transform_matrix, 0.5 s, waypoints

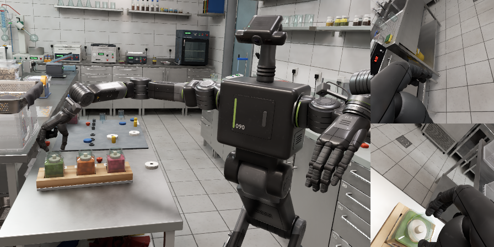R 465 -603 150, 1 0 -100, 82 -58 0, 42, tips 15 17 124, 24 71 125, 7 77 125, -10 39 63, -22 40 57. L 400 337 305, 0 0 -100, -97 25 0, 96, tips 15 12 123, 21 -106 124, 4 -106 125, -13 -107 122, -28 -104 102. Base. Camera 1111 480 585, -78 -57 -26, -60 79 5
right matrix: 0.577 0.816 0.006 0.465 0.816 -0.577 0.002 -0.603 0.005 0.004 -1.000 0.150; gripper: 0.042; thumb: 0.015 0.017 0.124; index: 0.024 0.071 0.125; middle: 0.007 0.077 0.125; ring: -0.010 0.039 0.063; little: -0.022 0.040 0.057
left matrix: -0.246 -0.969 0.000 0.400 -0.969 0.246 0.003 0.337 -0.003 0.001 -1.000 0.305; gripper: 0.096; thumb: 0.015 0.012 0.123; index: 0.021 -0.106 0.124; middle: 0.004 -0.106 0.125; ring: -0.013 -0.107 0.122; little: -0.028 -0.104 0.102
base: 0.000 0.000 0.000

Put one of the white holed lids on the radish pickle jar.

right matrix: 0.577 0.817 0.009 0.465 0.817 -0.577 0.002 -0.603 0.007 0.006 -1.000 0.173; gripper: 0.032; thumb: 0.015 0.023 0.125; index: 0.024 0.069 0.126; middle: 0.007 0.072 0.125; ring: -0.010 0.040 0.066; little: -0.021 0.040 0.059
left matrix: -0.246 -0.969 0.001 0.400 -0.969 0.246 0.003 0.337 -0.003 -0.001 -1.000 0.305
